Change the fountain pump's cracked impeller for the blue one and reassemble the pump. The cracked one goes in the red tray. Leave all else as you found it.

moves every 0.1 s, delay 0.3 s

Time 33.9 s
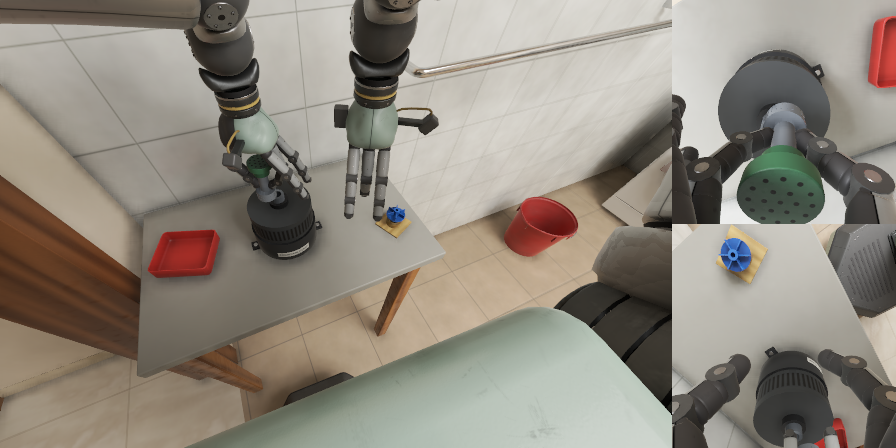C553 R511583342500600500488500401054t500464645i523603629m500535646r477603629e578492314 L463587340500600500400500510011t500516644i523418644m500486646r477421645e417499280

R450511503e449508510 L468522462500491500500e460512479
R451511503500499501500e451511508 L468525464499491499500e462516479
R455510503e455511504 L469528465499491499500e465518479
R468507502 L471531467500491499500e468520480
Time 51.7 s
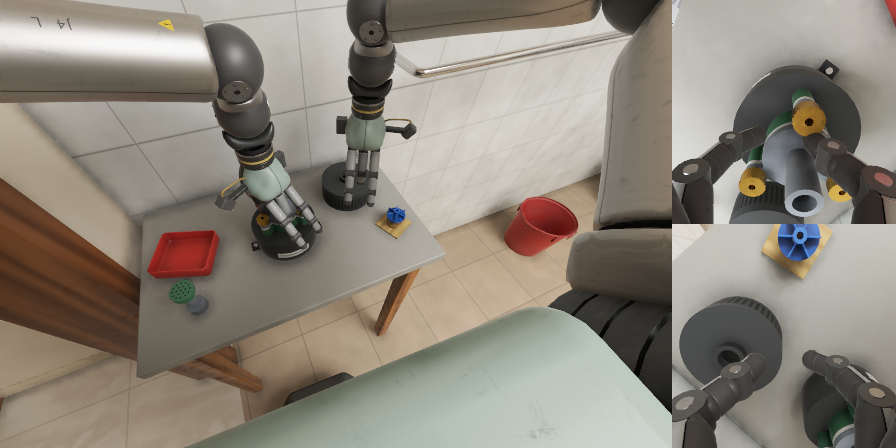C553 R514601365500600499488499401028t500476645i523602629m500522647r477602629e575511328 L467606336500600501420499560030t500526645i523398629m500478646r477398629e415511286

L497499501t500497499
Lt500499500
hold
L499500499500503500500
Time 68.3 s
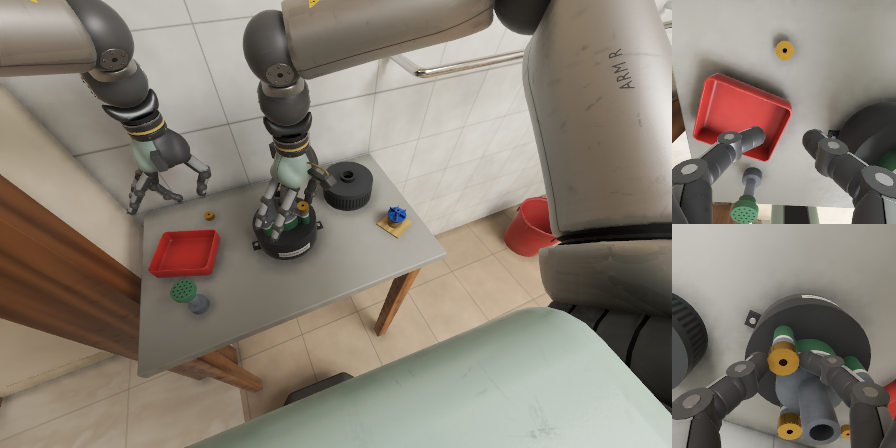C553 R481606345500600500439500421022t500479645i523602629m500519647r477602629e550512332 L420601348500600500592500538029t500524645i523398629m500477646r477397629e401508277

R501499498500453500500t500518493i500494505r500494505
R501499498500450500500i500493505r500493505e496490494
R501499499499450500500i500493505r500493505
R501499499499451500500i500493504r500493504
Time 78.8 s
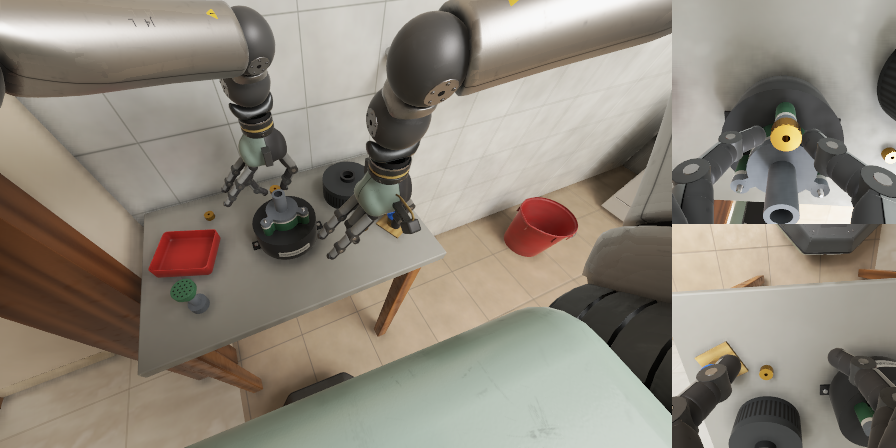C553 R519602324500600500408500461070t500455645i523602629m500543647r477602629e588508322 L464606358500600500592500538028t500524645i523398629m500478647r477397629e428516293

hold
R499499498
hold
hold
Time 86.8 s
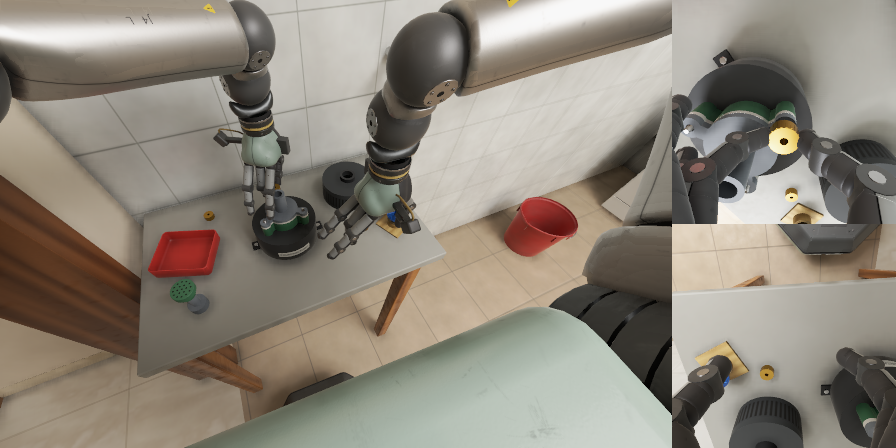C553 R519602324500600500408500461085t500448645i523602629m500550647r477602629e588508321 L464605357500600500522500598017t500519644i523423645m500483646r477421645e427517293

L487490475500495500500
L481500464500495500500
L478509457500495500500
L478516456500495500500
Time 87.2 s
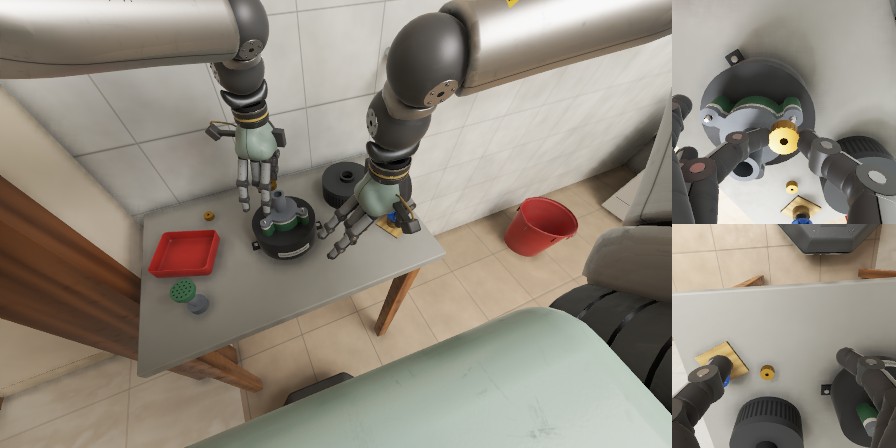C553 R519602324500600500408500461085t500448645i523602629m500550647r477602629e588508321 L463599354500600500519500598017t500519644i523423645m500483646r477421645e426511289

L479522457500495500500
L480526458500495500500
L482530461499495500500
L483534464499495500500
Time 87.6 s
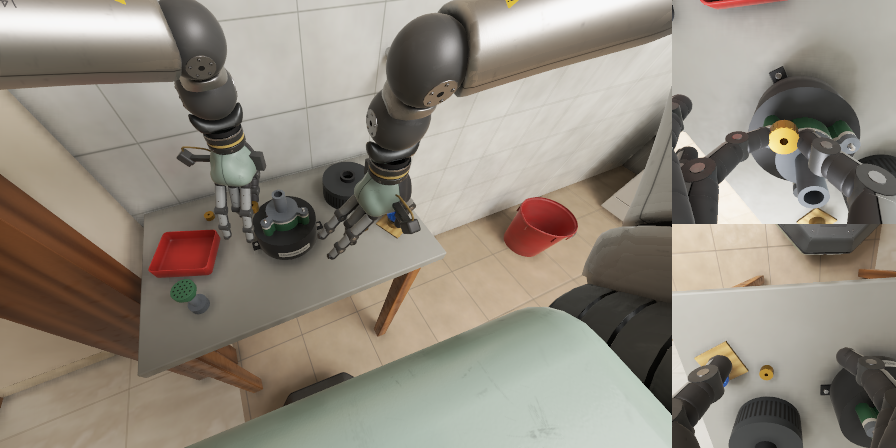C553 R519602324500600500408500461085t500448645i523602629m500550647r477602629e589508321 L454602338500600500511500599017t500519644i523423645m500483646r477421645e407510282

L485537470499495500500e480519494
L488538476500495500500e485519497
L493536485500495500500
L497530492500496500500e495525506
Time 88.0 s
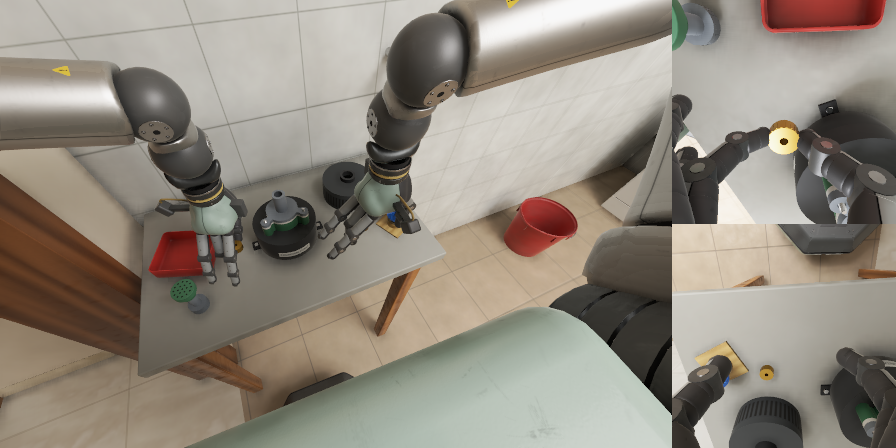C553 R519602324500600500408500461085t500448645i523602629m500550647r477602629e589508321 L446615322500600500503500600017t500519644i523423645m500483646r477421645e393517277

L499519497e497520505
L500509499t500487495m500519492
L500503499t500496499m500507498
Lt500501500m500499500
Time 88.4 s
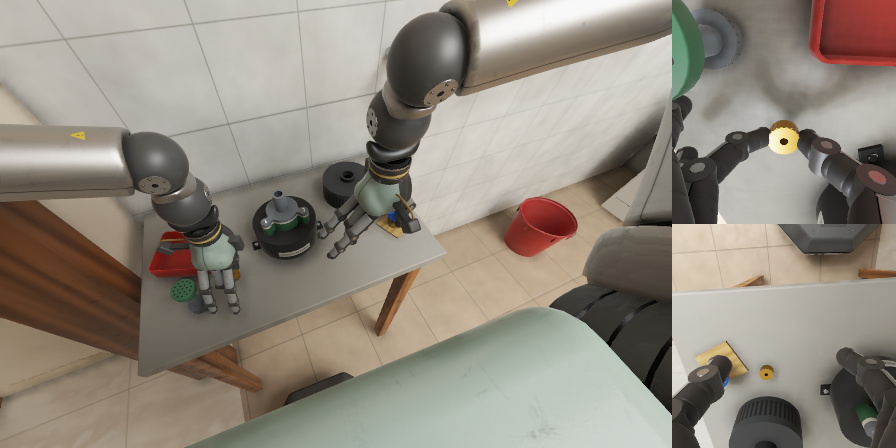C553 R519602324500600500408500461085t500448645i523602629m500550647r477602629e589508321 L443631315500600500496500600017t500519644i523423645m500483646r477421645e388526277

L500500499
Lt500501500
Lt500501500m500500499
Lt500503500i500498499m500498500r500498499
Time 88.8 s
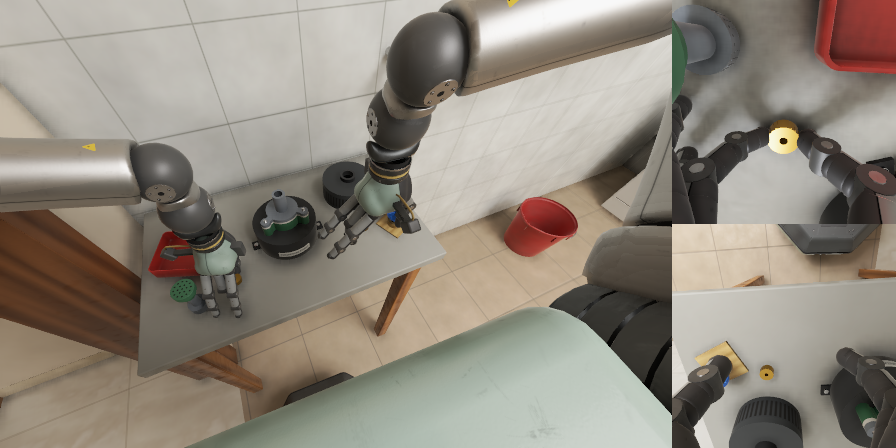C553 R519602324500600500408500461085t500448645i523602629m500550647r477602629e589508321 L443634315500600500496500600020t500519645i523423645m500482646r477421645e388529278

Lt500507500i500491496m500494500r500491495
Li500484491m500494500r500486492
L501499499t500504500r500486492
Lt500502500i500487491m500498500r500488491
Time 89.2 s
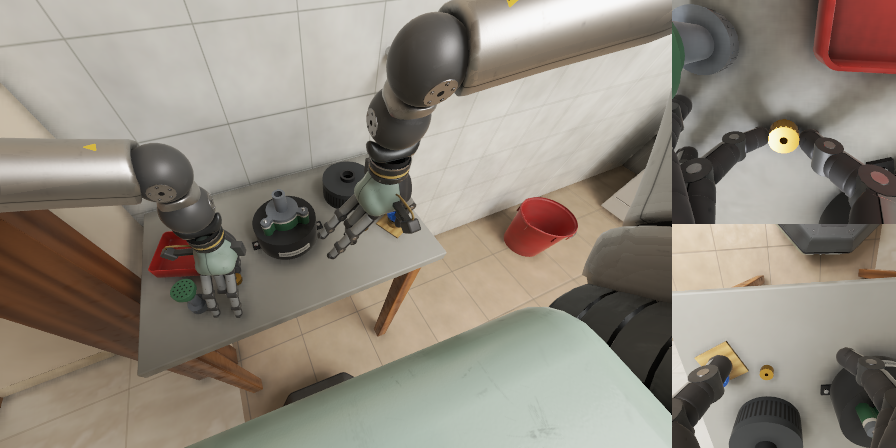C553 R519602324500600500408500461085t500448645i523602629m500550647r477602629e589508321 L443634315500600500496500600023t500521645i523422645m500481646r477420645e388529278

Li500491493r500492494
Li500493495r500492493
L500499499
Li500497498r500496497
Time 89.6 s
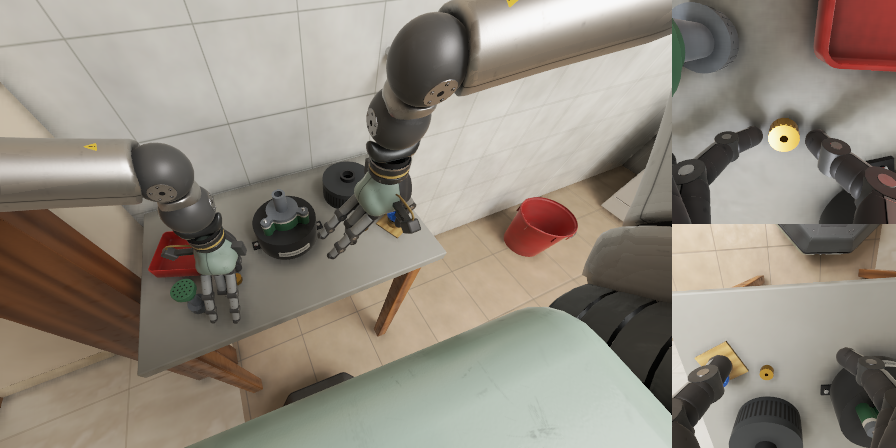C553 R519602324500600500408500461085t500448645i523602629m500550647r477602629e589508321 L443634315500600500496500600034t500527645i523407636m500475646r477405636e388529278

R497499500 L500496499i500497498r500496496
R492498502 L500491499r500497497
R482497507 L499482498r500498498
R471497512 L498472496
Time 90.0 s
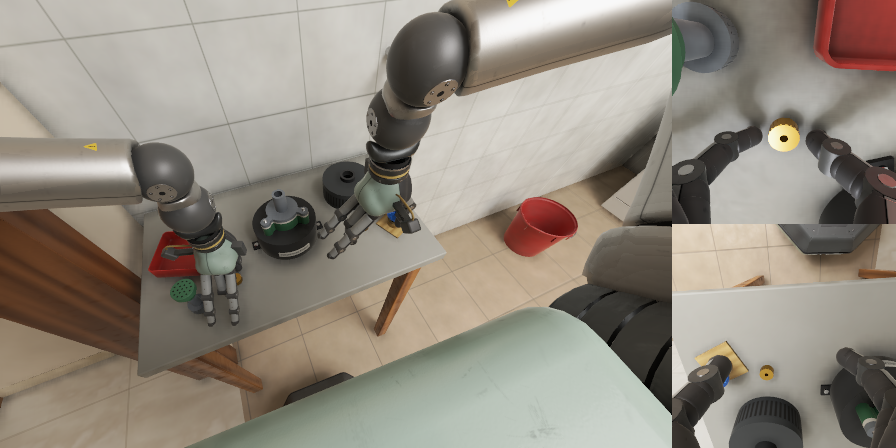C553 R519602324500600500408500461085t500448645i523602629m500550647r477602629e589508321 L443634315500600500496500600034t500527645i523400631m500475646r477400632e388529278

R461497515 L495462494
R456496517 L493457490
R455496518e455495508 L492457488t500497500m500503500e495470478
R455497519e455496506 L493461487t500498500e499466477
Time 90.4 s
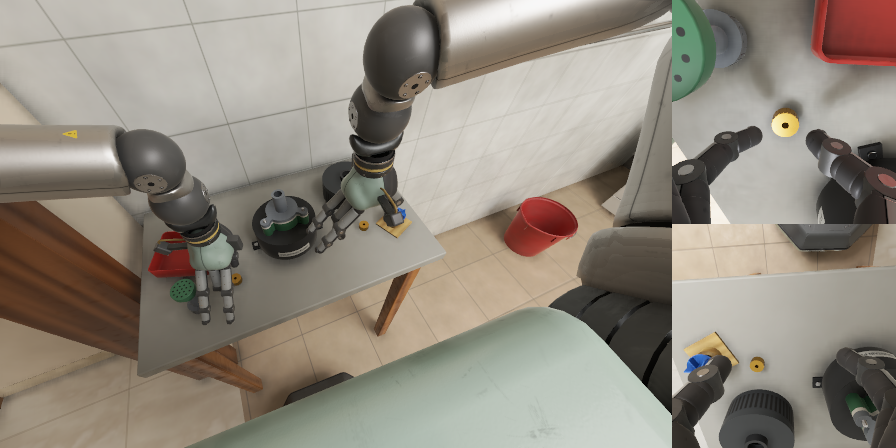C553 R512601328500600500408500461085t500448645i523602629m500550647r477602629e581507324 L443626314500600500496500600034t500527645i523397629m500475646r477397629e387525275

R454499519e454500505 L495468489t500492498i500502502m500511497r500504503e499473481
R456500519e455503504 L497479493t500498500i500500499m500501500r500500501
R457502519e456505502 L498489496t500496499i500501500m500505499
R461504517e460507500 Lt500491497i500502502m500513496r500503503
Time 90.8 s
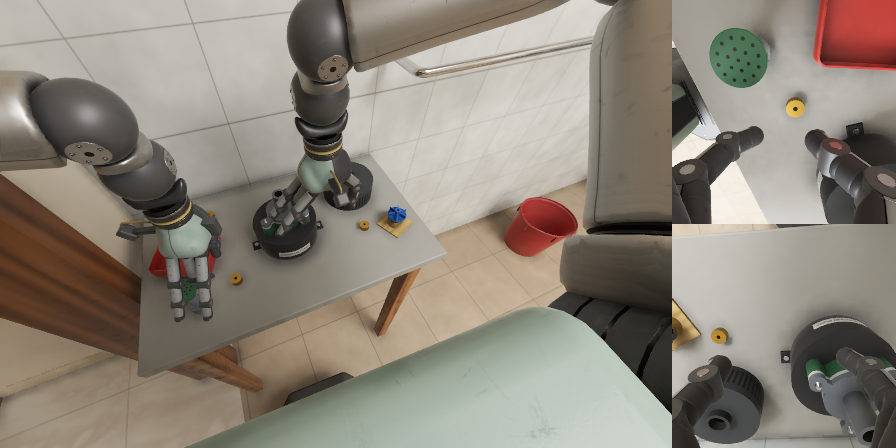C553 R493600337501600500408501461085t500448645i523602629m500550647r477602629e562505328 L440608310500600501496499600031t500526645i523398629m500477646r477397629e385512266

R469506512500499501500e468508500 Lt500501501i500496496m500498501r500499499
R482507507 L501498499i500496496r500499499
R492506503
Li500496496
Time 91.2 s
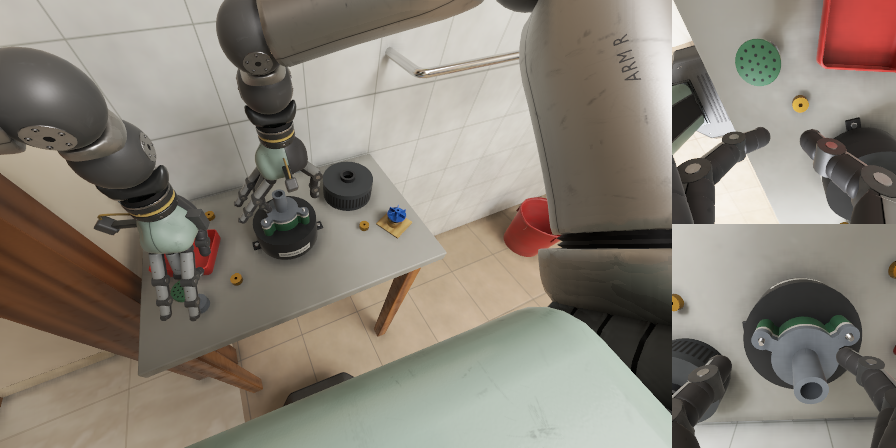C553 R474601345501600500408501461085t500448645i523602629m500550647r477602629e542506328 L439603308500600500496500600020t500521644i523402633m500484645r477399630e384508262

Li500496496
Li500496496
hold
hold
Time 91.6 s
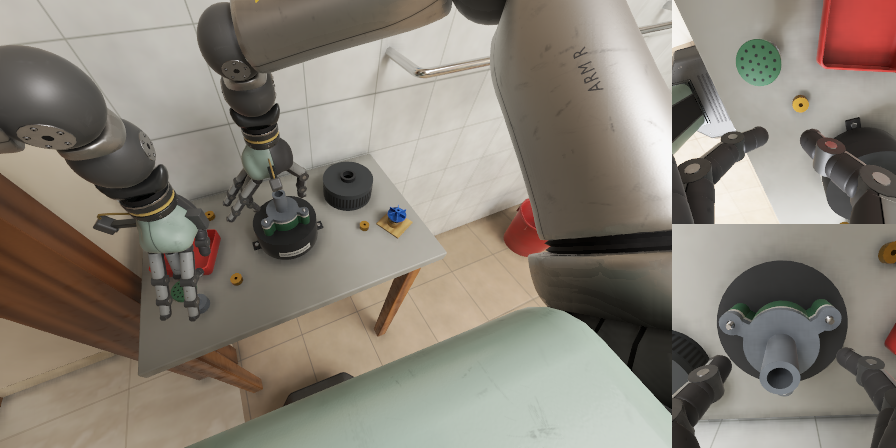C553 R469603347500600500408500460085t500448645i523602629m500550647r477602629e537509328 L439603308500600500496500600025t500523645i523401633m500479646r477398629e384508262

hold
R502499499 L501500500i500496496
hold
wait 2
R501505499500501500500 L501499499i500496496
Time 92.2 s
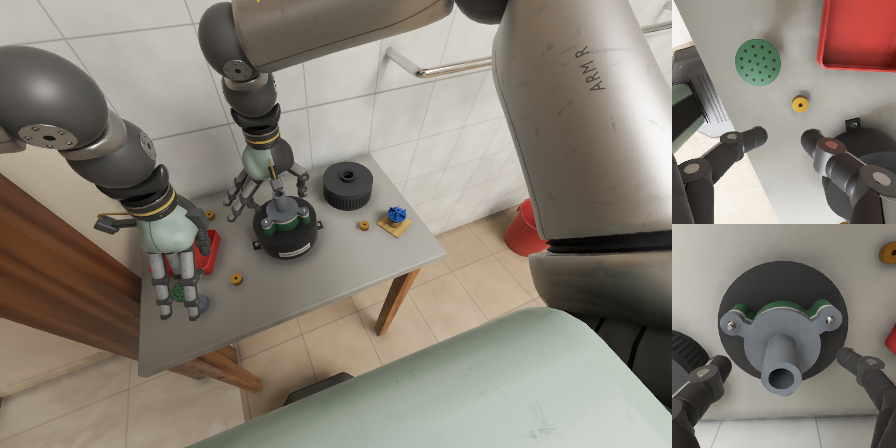C553 R469603347500600500408500460085t500448645i523602629m500550647r477602629e537508328 L439603308500600500496500600026t500523645i523402633m500479646r477398629e384508262

R501513499500502500500
R501521499
R501524499t500504500m500499500
R501518499t500507500m500496500 Li500496496
R501509499
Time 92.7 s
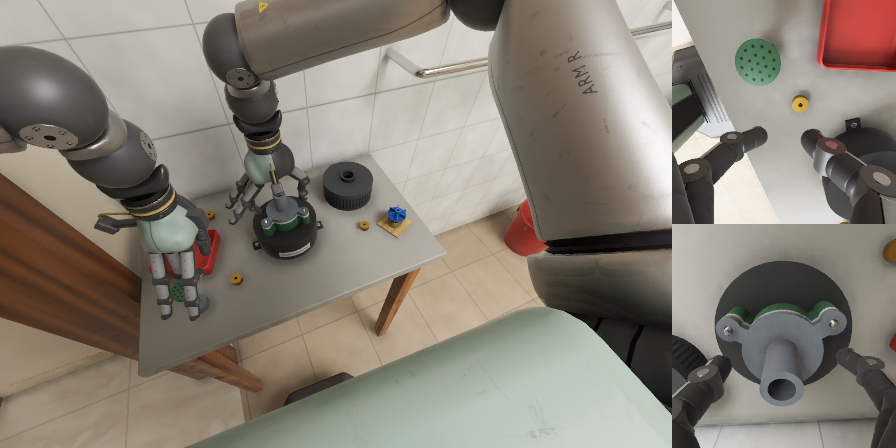C553 R469607347500600500408500462085t500448645i523602629m500550647r477602629e537510329 L439603308500600500496500600026t500523645i523402633m500479646r477398629e384508262

Rt500503500m500496500
Rm500496500
Rm500496500 Li500496496
Rt500501500m500496500
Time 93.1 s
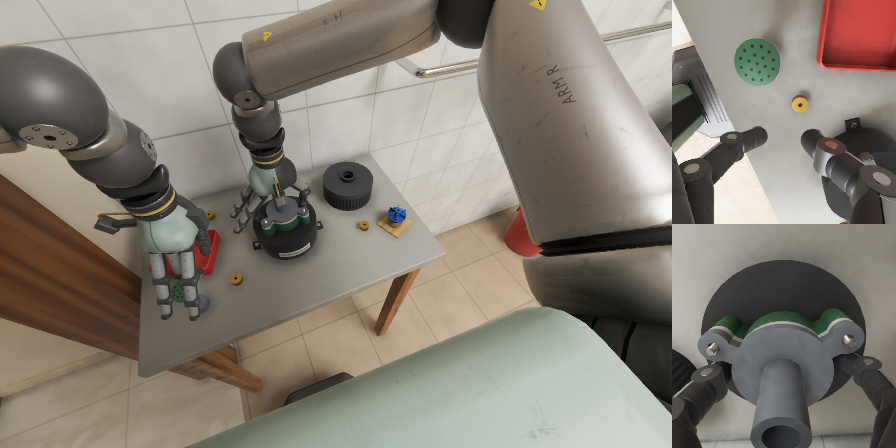C553 R469614347500600500408500462076t500453645i523602629m500547647r477602629e536515331 L439603308500600500496500600026t500523645i523402634m500479646r477398629e384508262

Rt500503500m500496500
Rm500495500
Rt500503500
Rt500499500m500499500 Li500496497
R501500499t500507499i500498502m500489498r500498502
Rt500514498i500495504m500478496r500494505
Rt500520497i500494505m500471493 Li500496496
R501499499i500494505m500472494r500494505
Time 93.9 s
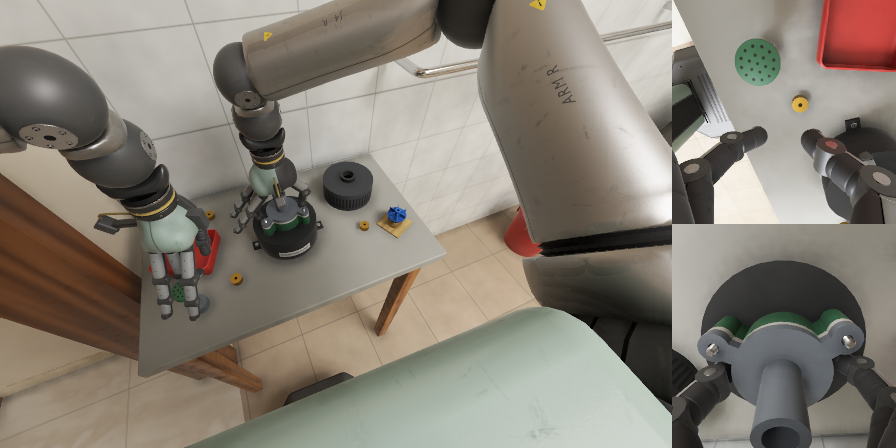C553 R469614347500600500408500462070t500454645i523602629m500542647r477602629e536515331 L439603308500600500496500600026t500523645i523403634m500479646r477398629e384508262

R501497499t500521497i500494505m500470493r500494505 Li500496497
R501494499i500494505r500493505
R501489499i500493505r500493505
R501485499r500493504 Li500499499
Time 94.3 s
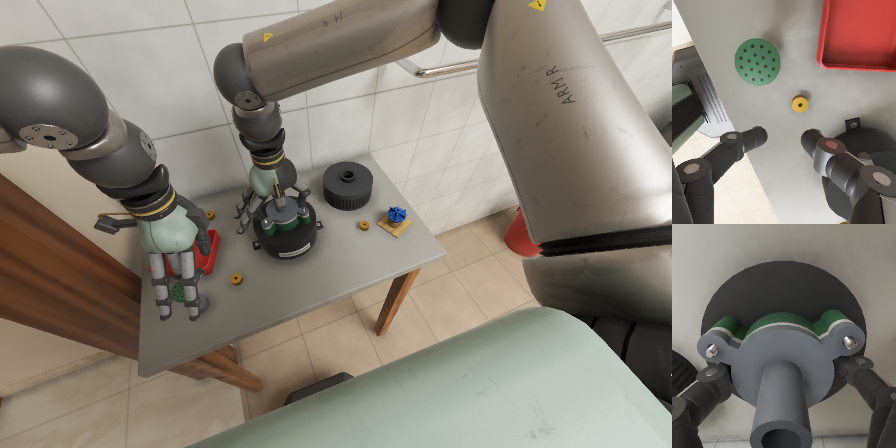C553 R469614347500600500408500462066t500456645i523597634m500540646r477597634e536515331 L439603308500600500496500600026t500523645i523401632m500479646r477398629e384508262

R500480499r500493504
R500478500i500497502r500494504e500487493
R501479500r500494503
R501483499
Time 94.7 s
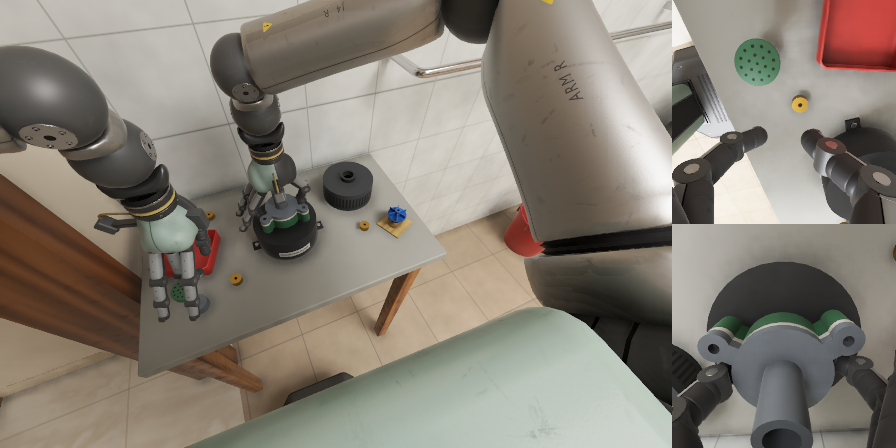C553 R469610347500600500408500462066t500457645i523590639m500540646r477589639e537513331 L439603308500600500496500600026t500523645i523397629m500479646r477398629e384508262

R501488499r500498501
R501492499r500497501
hold
R501498499
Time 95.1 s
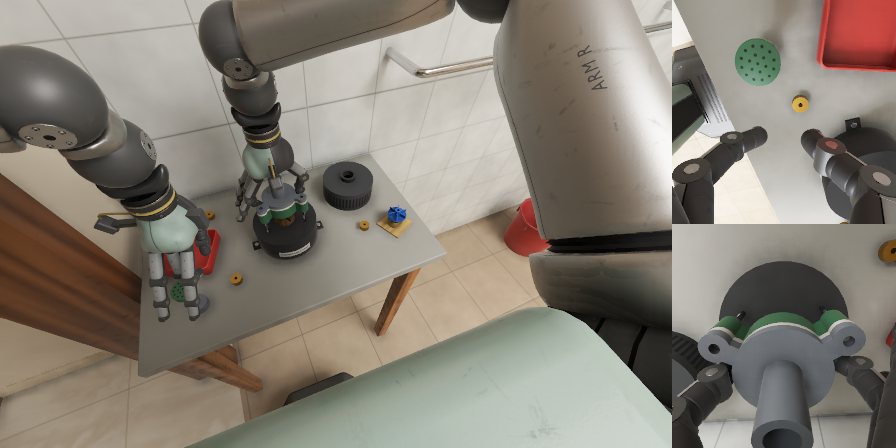C553 R469602347500600500408500462066t500457645i523587641m500540646r477582644e538508328 L439603308500600500496500600026t500523645i523398629m500479646r477398629e384508262

Rr500498501
hold
hold
R501496499500499500500
R502493499500498500500
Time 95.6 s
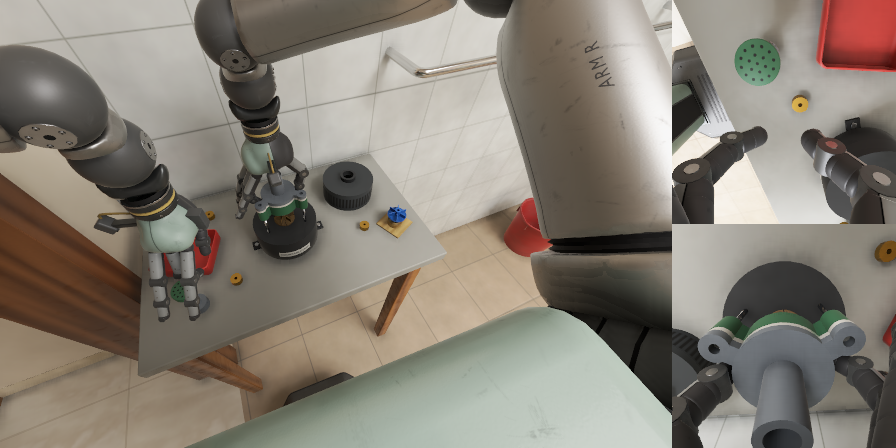C553 R469600347500600500408500462066t500457645i523587641m500540646r477578645e538507328 L439603308500600500496500600026t500523645i523398629m500479646r477398629e384508262

R506488497501497500500
R511486495501497500500
R517487493500497500500
R522490492500497500500 L502499500
R528494490500497500500 L506499505
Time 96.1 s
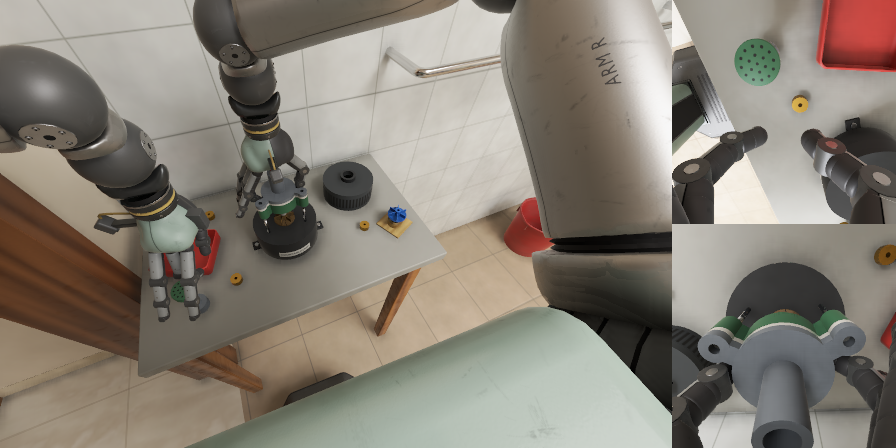C553 R470598347500600500409500459066t500457645i523587641m500540646r477578645e539505327 L439603308500600500496500600026t500523645i523398629m500479646r477398629e385508262

R531498488500497500500 L511498511
R533502488500497500500e531498499 L519496521
R534505488500497500500e531500499 L526495531
R533509487500497500500e530504500 L531496537
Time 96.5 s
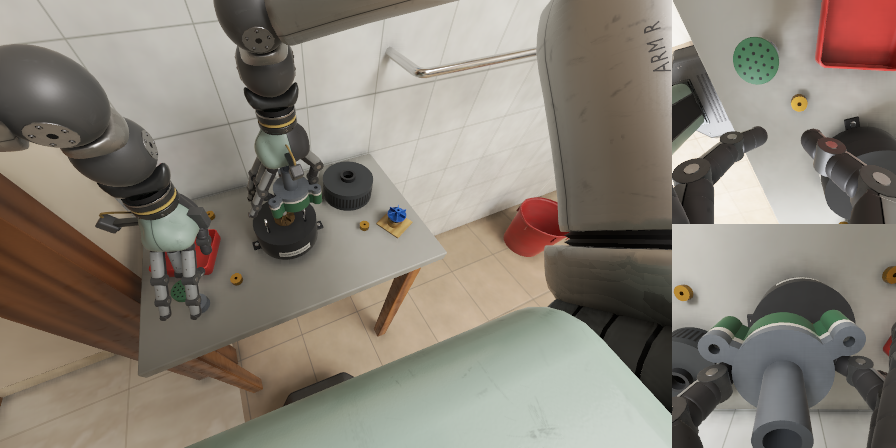C553 R479594344500600501411500455066t500457645i523587641m500540646r477578645e549503327 L440603309500600500496500600026t500523645i523398629m500479646r477398629e385508263

R532512487499497500500e528506501 L534497540
R531514488499497500500e527508501 L534497541
R529516489500497500500e524510501 L533498541
R525519489500497500500e520511501 L531502537
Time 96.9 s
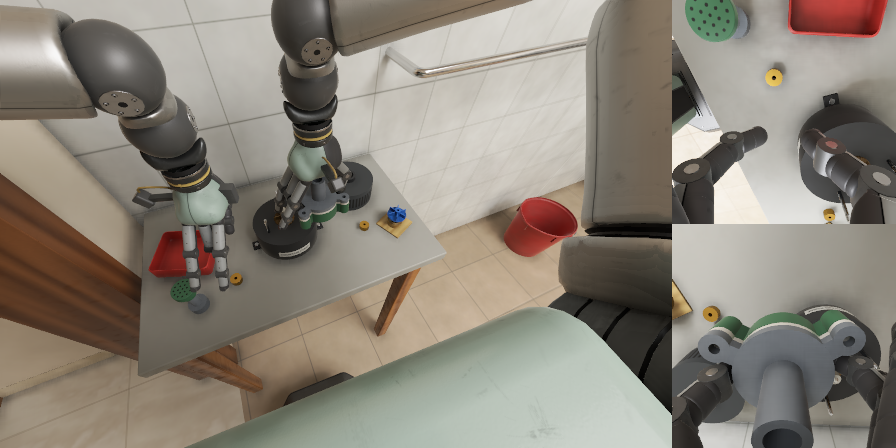C553 R493597338500600501413500451066t500457645i523587641m500540646r477578645e563503326 L450601322500600500496500600026t500523645i523398629m500479646r477398629e396507273

R522521490500497499500 L528505533
R519522491500497499500 L518507522501499500500
R517524492500497500500 L509507512
R513525493500497500500 L502505504
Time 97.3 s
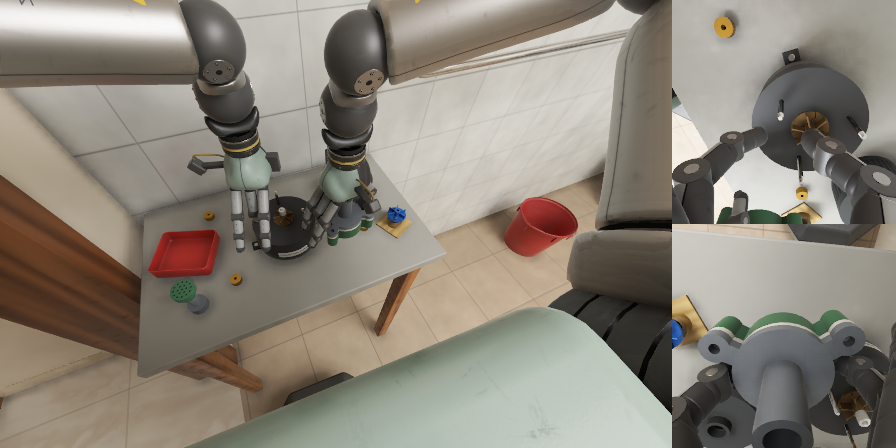C553 R505605334499600500415500447066t500457645i523587641m500540646r477578645e574507326 L464601339500600499496501600026t500523645i523398629m500479646r477398629e415509285

R511527494500497500500 L500501500
R507527495500497500500
R505527496500497500500e497514507
R502523498
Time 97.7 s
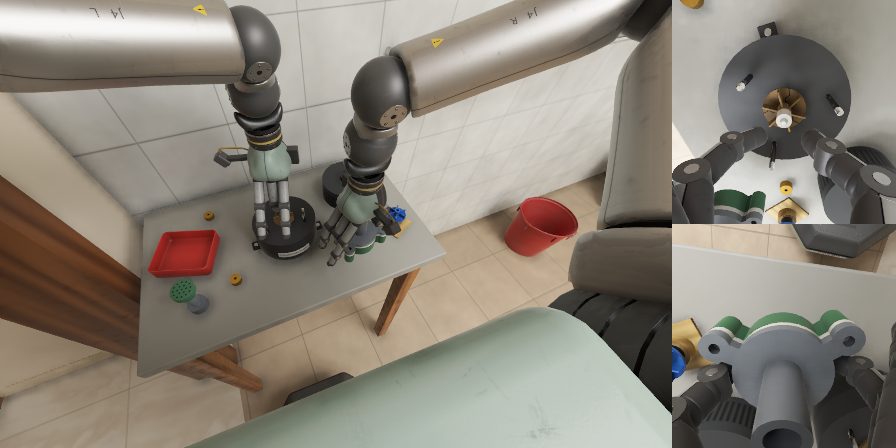C553 R513616331500600500418500443066t500457645i523587641m500540646r477578645e579513328 L469604346499600500495500600026t500523645i523398629m500479646r477398629e423512289

R500518499500498500500
R500511499
R500506498501500500500t500516498m500477496
R499502498t500505500m500492500
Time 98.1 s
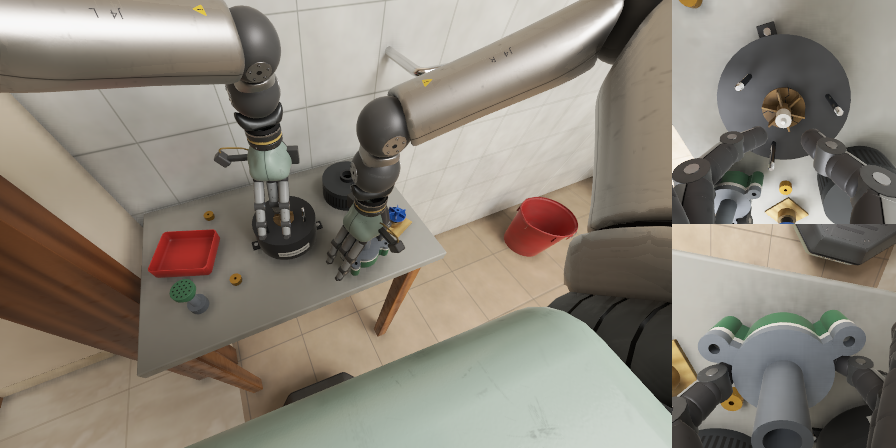C553 R515628329500600500420500440066t500457645i523587641m500540646r477578645e578519331 L469604346500600500495500600026t500523645i523398629m500479646r477398629e423512289

R499500498t500499500m500501500
hold
Rt500499500
R500499499t500499500m500500499
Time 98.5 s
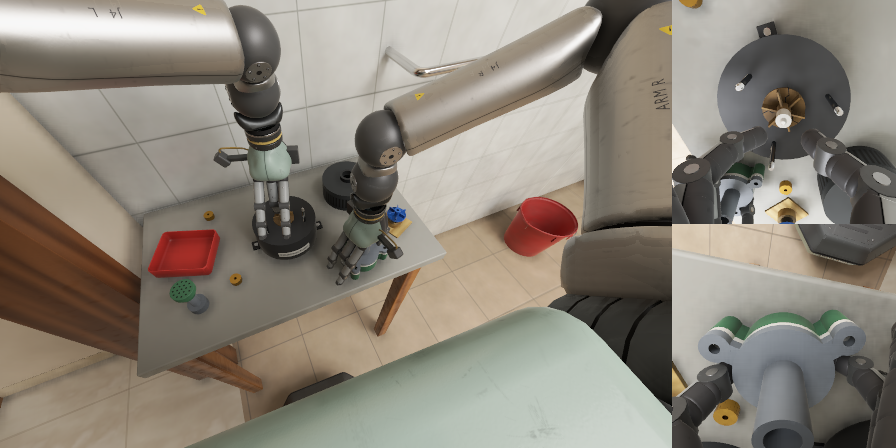C553 R515632329500600500420500439066t500456645i523587641m500541647r477578645e577522332 L469604346500600500495500600026t500523645i523398629m500479646r477398629e423512289

Rt500497500m500502500
Rt500493500i500505497m500507500r500508496
Rt500492500i500508494m500510500r500514492
R499499499t500495500i500511492m500507500r500516491 L499499498
R498499499i500510492r500515490
Ri500508493r500512491 L498499498
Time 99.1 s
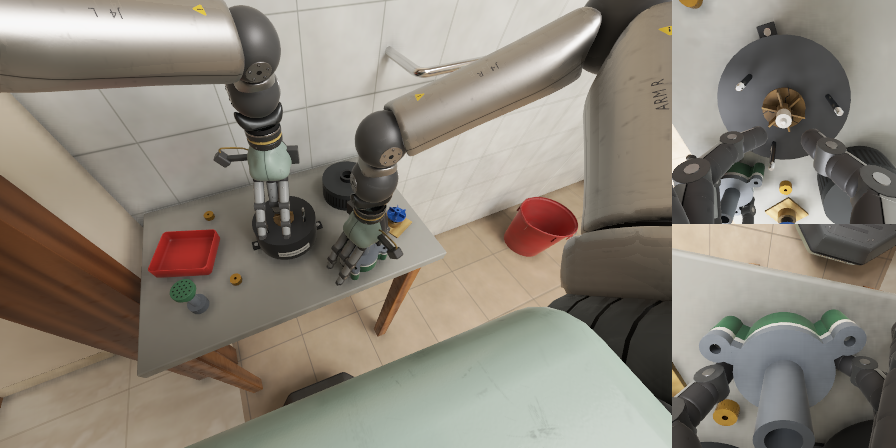C553 R515632329500600500420500439074t500453645i523587641m500544646r477579645e577522332 L469604346500600500495500600026t500523645i523398629m500479646r477398629e423512289

Ri500505496r500508493
Rr500506495
Ri500503498
R500495498i500504496 L500502498
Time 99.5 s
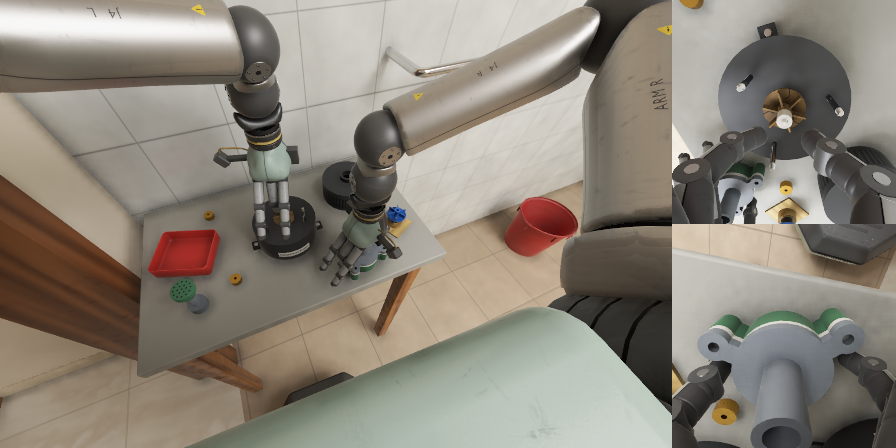C553 R515632330500600500420500439085t500448645i523598633m500551646r477597634e577522333 L469604346500600500495500600026t500523645i523398629m500479646r477398629e423512289

R500489498i500503498 L500506498
R499477499 L499511498
R499463500e508479489 L499515498
R500459500e509477487 L499513498t500496500m500503500
